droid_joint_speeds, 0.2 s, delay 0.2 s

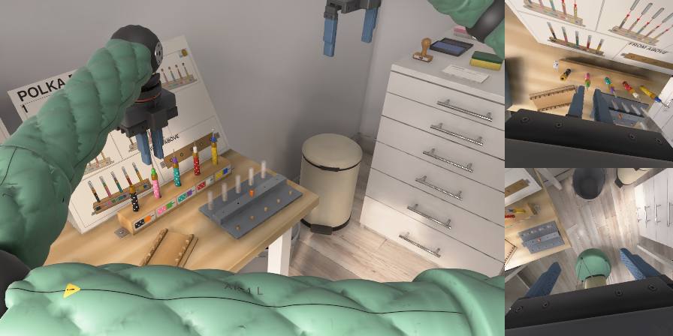R joints 93 34 -62 113 -75 116 -97, 636 -80 308, 0 0 -100, 0 -100 0, 110. L joints 104 56 -97 104 99 -92 55, 764 326 142, 0 0 -100, 12 -99 0, 18. Torso joints 443. Camera 108 635 620, 61 -53 -59, -65 -76 1

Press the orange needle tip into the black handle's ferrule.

[0.00, 0.00, 0.00, 0.00, 0.00, 0.00, 0.00, 0.00, 0.01, -0.11, 0.06, 0.30, 0.07, 0.00, 0.34, 0.84, 0.003]
